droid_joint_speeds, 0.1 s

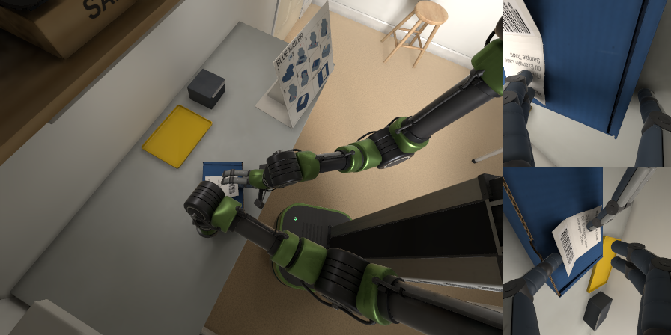R joints -27 -2 107 -9 -99 20, 527 -66 915, 75 -1 -66, 65 13 74, 62, tips 0 -42 146, 12 38 146, -12 38 147. L joints -19 23 70 -15 -101 -61, 581 30 850, 9 -38 -92, -19 90 -39, 126, tips 0 75 145, 12 -74 147, -12 -74 146. Torso joints 696. Base. Camera 492 170 1617, -2 -39 -92, -98 -17 9

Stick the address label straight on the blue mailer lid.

[0.00, -0.01, 0.00, 0.00, 0.01, 0.00, 0.52, 0.000, 0.000, 0.000, 0.000, 0.000, 0.000, 0.000, 0.000, 0.000, 0.00, 0.01, -0.01, 0.00, 0.00, 0.00, 0.07, 0.000, 0.000, 0.000, 0.000, 0.000, 0.000, 0.000, 0.000, 0.000, 0.000, 0.000, 0.000, 0.00]
